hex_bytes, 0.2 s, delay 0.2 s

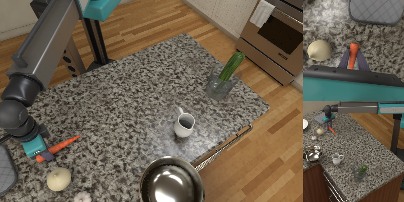R -372 667 196, -9 99 -7, -60 0 80, 29. Camera 683, 2 84 54, 100 -2 0

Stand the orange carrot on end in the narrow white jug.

7A57B165885186B78FD4A
